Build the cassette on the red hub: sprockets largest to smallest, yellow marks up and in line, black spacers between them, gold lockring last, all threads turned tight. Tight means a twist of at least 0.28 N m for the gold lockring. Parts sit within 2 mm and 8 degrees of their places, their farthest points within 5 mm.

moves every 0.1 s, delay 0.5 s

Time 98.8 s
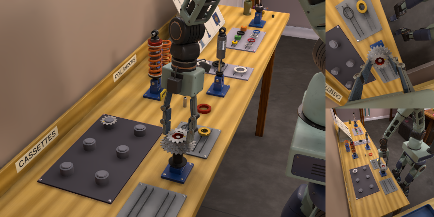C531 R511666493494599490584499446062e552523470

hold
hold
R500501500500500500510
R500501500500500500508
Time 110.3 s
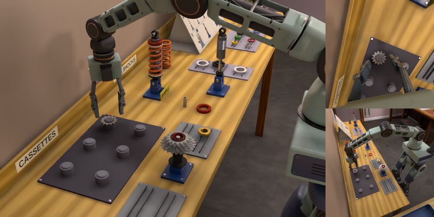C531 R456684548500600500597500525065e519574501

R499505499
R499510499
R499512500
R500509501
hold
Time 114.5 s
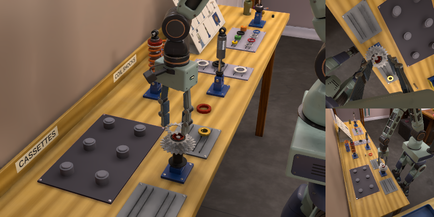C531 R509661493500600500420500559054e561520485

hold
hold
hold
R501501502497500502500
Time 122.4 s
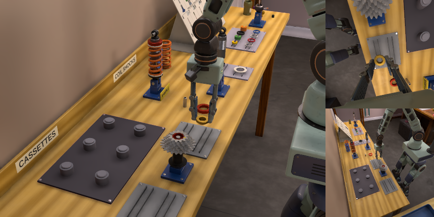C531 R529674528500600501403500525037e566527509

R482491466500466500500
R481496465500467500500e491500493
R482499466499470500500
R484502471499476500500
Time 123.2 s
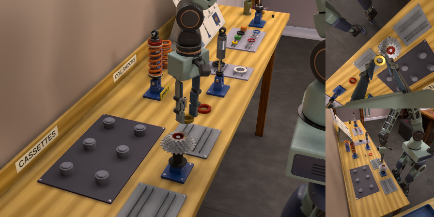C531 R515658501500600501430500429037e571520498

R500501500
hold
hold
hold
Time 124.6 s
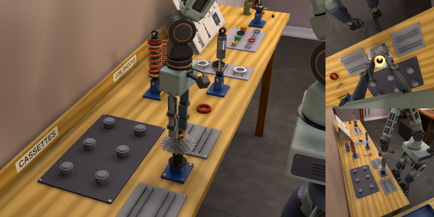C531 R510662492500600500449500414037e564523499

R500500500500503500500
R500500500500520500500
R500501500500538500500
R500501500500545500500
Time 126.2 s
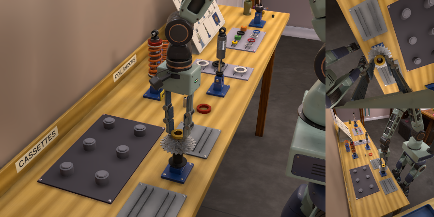C531 R511663492500600499418501557037e561521487

R498501500501547501500
R498502500501546501500
R498502500501547501500
R498501500501547501500
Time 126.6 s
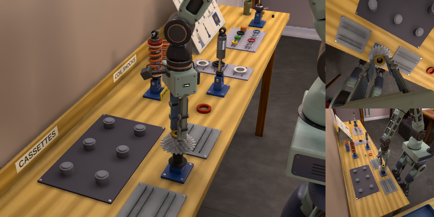C531 R511663492500600500475501597037e559520482

R498501500501547500500
R498501500500547500500
R498502500500547501500
R498502500501546500500
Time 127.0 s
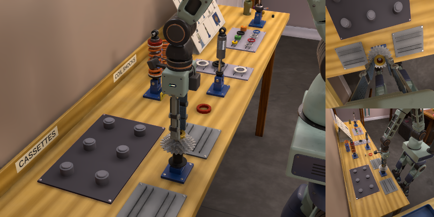C531 R511663492500600500545500590037e558520477

R498501500501546500500
R498501500500547501500
R498501501500548501500
R498501500500547500500
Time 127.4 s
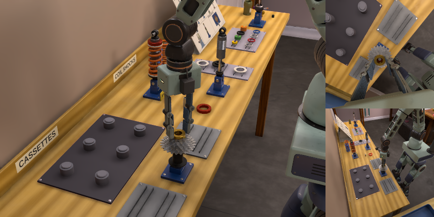C531 R511663492500600500593500538037e556521472

R499502500501547500500
R499501500501547500500
R499501500500547500500
R499501500500547501500
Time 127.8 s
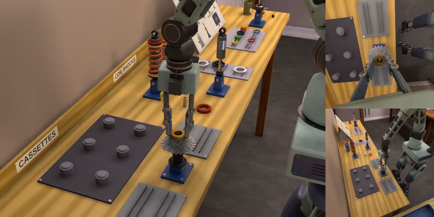C531 R511663492500600500595500468037e555521467

R499502500500546501500
R499502500501531500500
R499502500501512500500
hold
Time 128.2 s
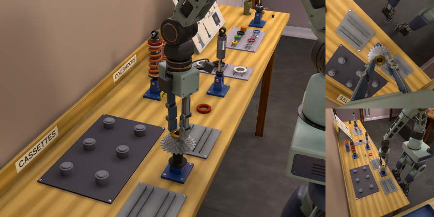C531 R510663492501600500551500414037e553523461

hold
R500500500500500500500
hold
hold
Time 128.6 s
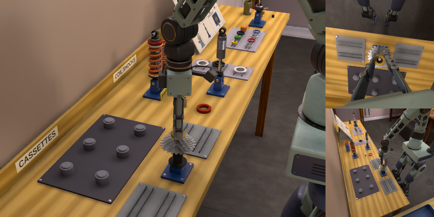C531 R510663492501600500499500400037e551525455

hold
R499501500500476500514
R499502500500453500500
R499501500500446500500
R500500500500446500500
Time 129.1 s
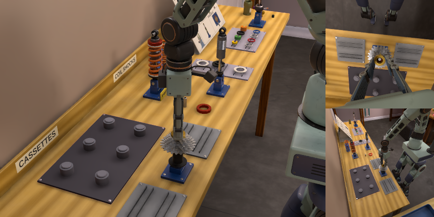C531 R510663492500600500498500400037e551525455

R500500500500446500500
R500500500500447500500
R500500500500446500500
R501500500500446500500
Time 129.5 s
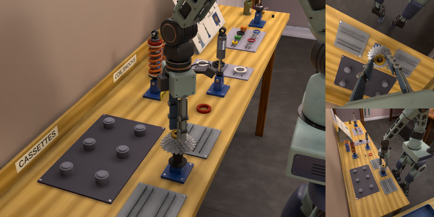C531 R510664492500600500541500409052e551524458

R500500500500447500500
R500500500500446500500
R500500500500446499500
R500499500500446499500
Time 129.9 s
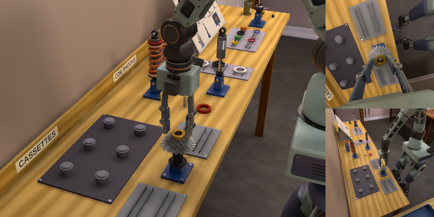C531 R510663492500600500595500469051e554522465

R500499500500446500500
R500500500500446500500
R500501500500446499500
R500500500500447499500
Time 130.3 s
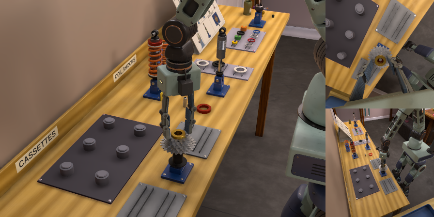C531 R510663492500600500588500548051e556521472

R501500500499447500500
R501500500499447500500
R500500500500446500500
R500500500500446500500
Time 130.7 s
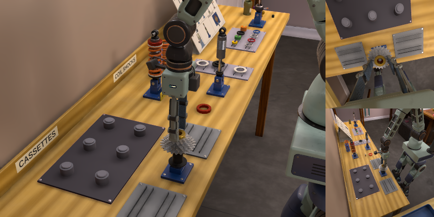C531 R510663492500600500524500597051e558520477

R500500500500446500500
R500500500500447500500
R500500500500446500500
R501500500500446499500
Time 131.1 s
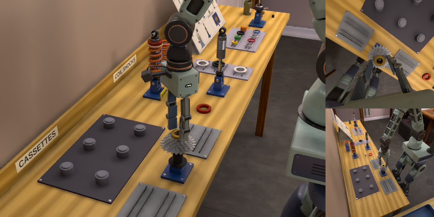C531 R510663492500600500446500584051e559521484

R501501500500446499500
R500501500500446500493
R500500500500447500500
R500500500500451500500
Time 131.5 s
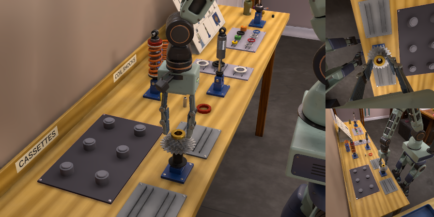C531 R510663492500600500401500517051e561521490

R500500500500469500500
R500500500
hold
hold
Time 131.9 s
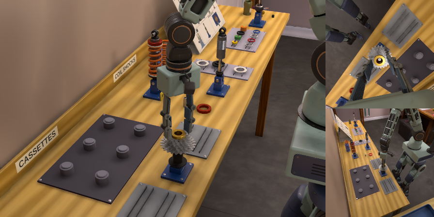C531 R510663492500600500421500439049e563523496

hold
hold
R500500500500523500488
R500500500500545500500
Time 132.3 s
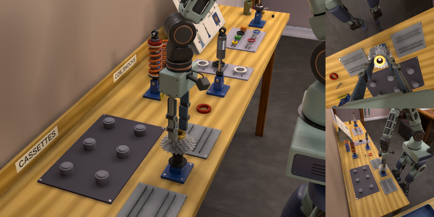C531 R510663492500600500449500414045e564524500

R499500500500553501500
R500499500500554501500
R499499500500554500500
R499499500500554500500
R499499499500554501500
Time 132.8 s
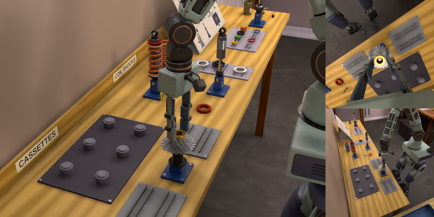C531 R510663492500600500430500429042e563523499

R499499499500554501500
R499499499500554501500
R499499499501554501500
R498499499501553500500
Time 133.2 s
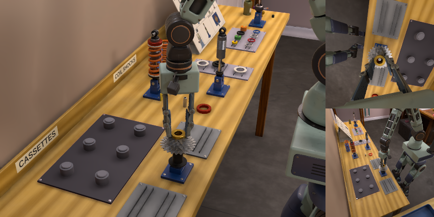C531 R510663492500600499400500502038e562522493

R498499500500553501500
R498499500500554501500
R498499500501554501500
R498499500501553501500
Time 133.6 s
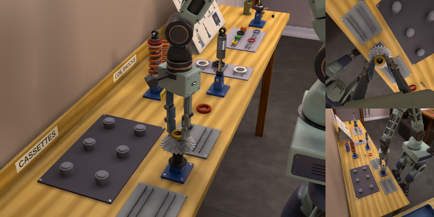C531 R511663492500600499434501575038e560521487

R498499500501554501500
R498498500501554501500
R498498500501554500500
R498498500501554500500
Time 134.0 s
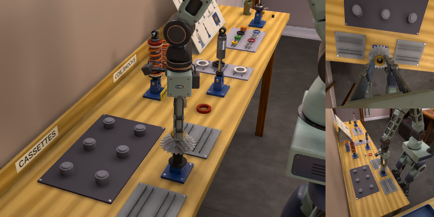C531 R511663492500600499510501599038e558521481

R498498500501554500500
R498498500501554500500
R498498500501554500500
R498498500500554500500
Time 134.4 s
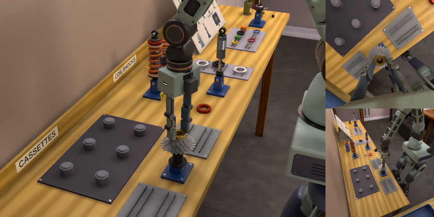C531 R511663492500600500580500561038e557521475

R499498500500554500500e495503481
R499498500500554500500
R499498500500554500500
R499498500500554500500
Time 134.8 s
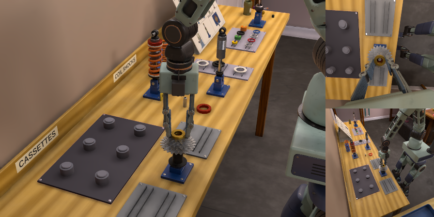C531 R511664492500600500599500483038e555521469

R499498500501550500500
R499498500501531500500
R499498500500511500500
hold
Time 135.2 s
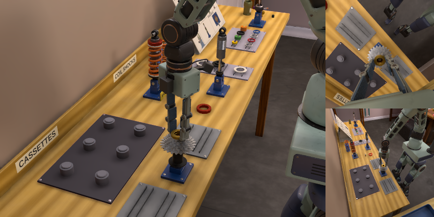C531 R511664492500600500554500416038e553523462

hold
R499498500500476501514
R499498500500453500500
R499498500500445500500
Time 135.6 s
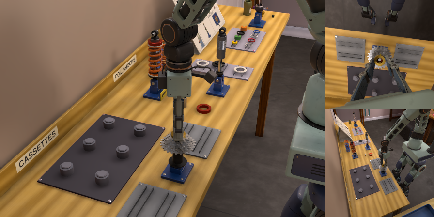C531 R511664492501600500499500400038e550525455

R500500500500445500500
R501500500500446500500
R501500500500446500500
R500500500500446500500
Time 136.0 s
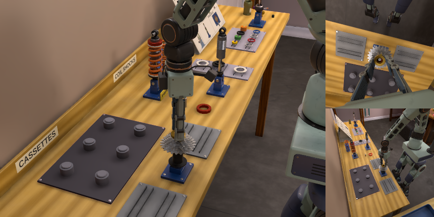C531 R510663492500600500521500402041e551525456

R500500500500446500500
R500501500500446499500
R500501500500447499500
R500500500500447500500
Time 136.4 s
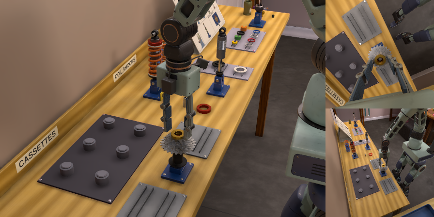C531 R510663492500600500587500450052e553522464

R500499500500446500500
R500500500500446500500
R500500500500446499500
R501500500500446499500
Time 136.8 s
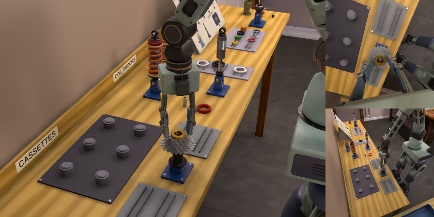C531 R510663492500600500596500529052e555521470

R500500500499446500500
R500500500499446500500
R500500500500447500500
R501501499500446499500
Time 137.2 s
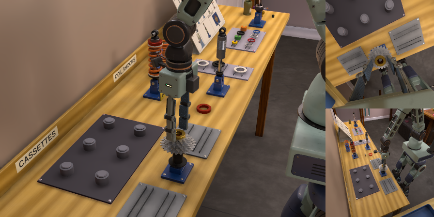C531 R510663492499600501553500585052e557520476

R501501500500446499500
R500500501500447500500
R500500500500446500500
R500500499500446500500
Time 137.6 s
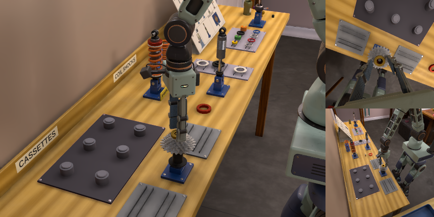C531 R510663492500600500473500596052e559520482

R500500500500446500500
R501500501500446500500
R501500500500447499493
R500500500500446499500
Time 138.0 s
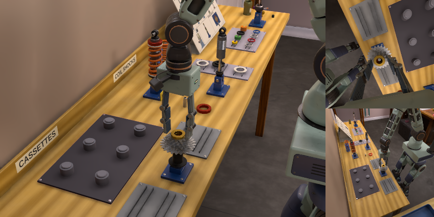C531 R510663492500600500407500537052e560521488

R499501500499450500500
R500500501499469500500
R500500500500490500500
R500500499
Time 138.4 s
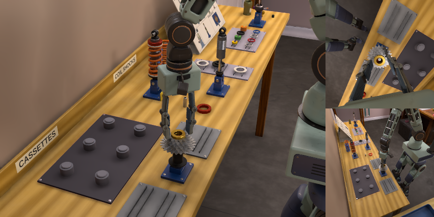C531 R510663492500600500406500466052e562522495

hold
hold
R500500500500500500500
hold
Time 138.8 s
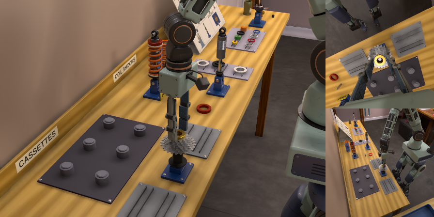C531 R510663492500600500449500414045e564524501

hold
R500500500500523500487
R500500500500546500500
R500500500500553501500
R500500500500553501500
R499500500500554500500
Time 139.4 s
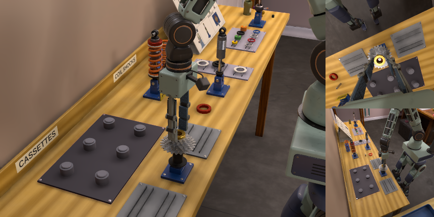C531 R510663492500600500449500414045e564524501

R499500499500554500500
R499499499500555500500
R499499499500554500500
R499499499500554500500
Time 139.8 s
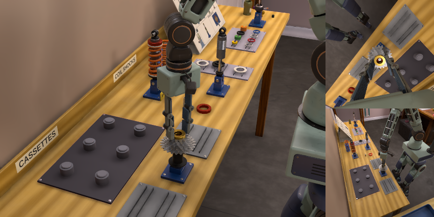C531 R510663492500600500412500453039e563523496

R498499499500553500500
R498499499501554500500
R498499500501554501500
R498499500500554501500
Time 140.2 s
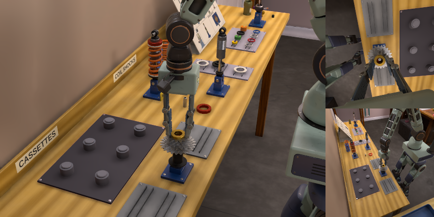C531 R510663492500600499405500533038e561521490

R498499500501553501500
R498499500501554501500
R498499500501554501500
R498499500501554501500
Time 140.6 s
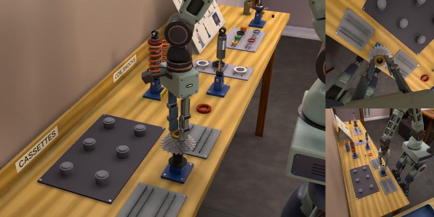C531 R511663492501600500460500592038e559521484

R498499500501554500500
R498499500501553500500
R498499500501553500500
R498499500501554500500
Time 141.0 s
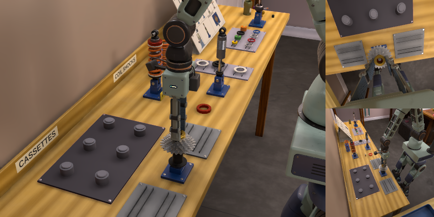C531 R511664492500600499540500592038e557521478

R498498500501554500500
R498498500500554500500e495503480
R499498500500554500500
R499498500500554500500
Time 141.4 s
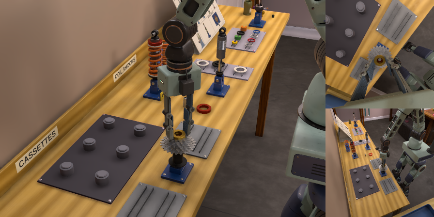C531 R511664492500600500594500534038e556521472

R499498500500554500500
R499498500500554500500
R499498500500550500500
R499498500500531500500
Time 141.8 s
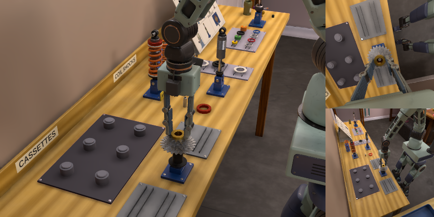C531 R511664492500600500593500463038e554522465

hold
hold
hold
R499498500500477500514
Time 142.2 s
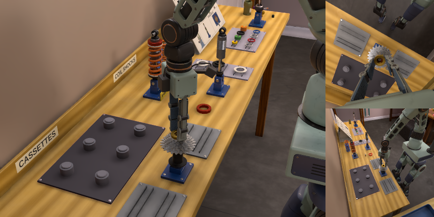C531 R511664492500600500526500403038e551524458

R499498500500454500500
R500499500500445500500
R501500500500445500500
R500500500500446500500
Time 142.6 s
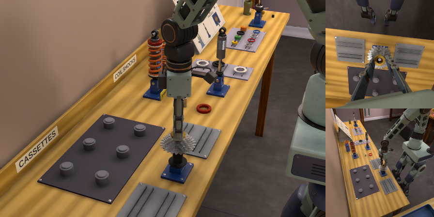C531 R511664492500600500498500400038e550525455

R500500500500446500500
R500501500500447500500
R500500500500447500500
R500500500500447499500
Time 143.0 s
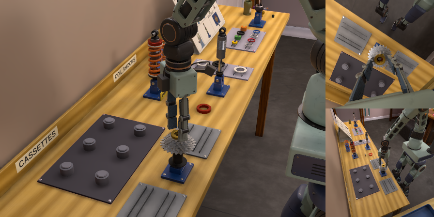C531 R510663492500600500541500409053e552523460

R500500500500446499500
R500500500500445500500
R501500500500446500500
R501500500500447500500
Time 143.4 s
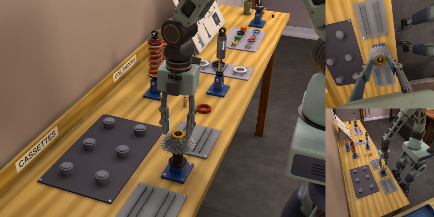C531 R510663492500600500598500479052e554522467

R500500500500447500500
R500500500500446499500
R500500500500446499500
R500501500499446499500
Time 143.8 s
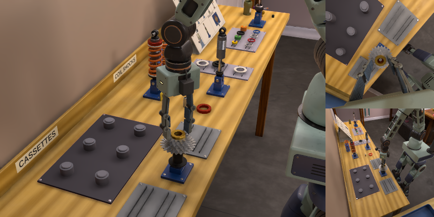C531 R510663492500600500582500557052e556521473

R500501500499446500500
R500500500500447500500
R501500500500447500500
R501500500500446500500
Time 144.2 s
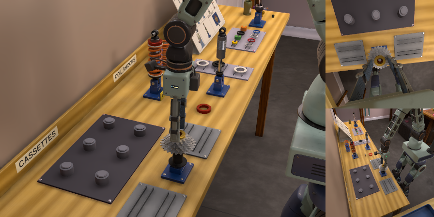C531 R510663492500600500514500599052e558520479

R500500500500446500500
R500500500500446500500
R500500500500447500500
R500500500500447499500
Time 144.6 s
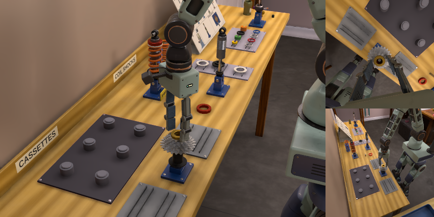C531 R510663492500600500445500584052e559521485

R500500500500446499493
R500501500500446500500
R501501500500450500500
R500500500500469500500
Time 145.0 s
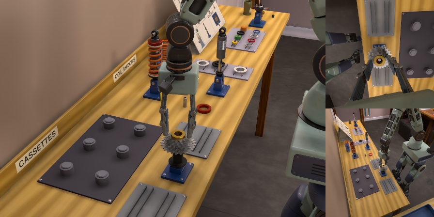C531 R510663492500600500400500506052e561522491

R500500500500490500500
R500500500
hold
hold
